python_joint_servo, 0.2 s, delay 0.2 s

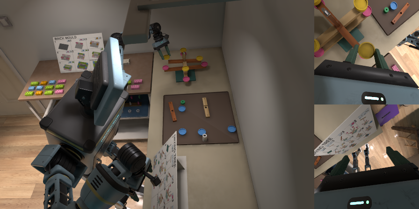R joints 143 43 -87 104 -63 106 -114, 431 -198 403, 0 0 -100, 0 -100 0, 110. L joints 92 124 -91 65 -41 81 -96, 115 770 210, 42 -25 -87, -49 -87 1, 47. Torso joints 429. Base. Camera 727 -471 1274, -35 56 -75, 91 39 -12
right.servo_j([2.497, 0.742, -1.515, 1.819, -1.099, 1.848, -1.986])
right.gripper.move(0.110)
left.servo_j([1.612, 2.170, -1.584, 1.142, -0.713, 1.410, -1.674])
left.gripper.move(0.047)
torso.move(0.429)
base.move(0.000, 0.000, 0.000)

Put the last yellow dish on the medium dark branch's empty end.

right.servo_j([2.497, 0.741, -1.515, 1.818, -1.099, 1.849, -1.986])
left.servo_j([1.638, 2.141, -1.643, 0.985, -0.692, 1.446, -1.714])
left.gripper.move(0.039)
